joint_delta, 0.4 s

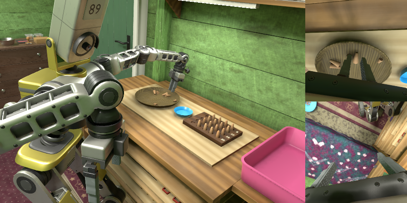R joints 159 75 -131 117 -65 107 -141, 318 -346 254, 0 0 -100, 0 100 0, 110. L joints 102 73 -123 36 -71 96 -3, 317 666 62, -20 -16 -97, 60 -80 0, 25. Torso joints 339. Base. Camera 487 -716 636, -18 88 -43, 97 23 6

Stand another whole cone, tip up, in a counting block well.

R500499500500500500500500 L483505501513508483502500
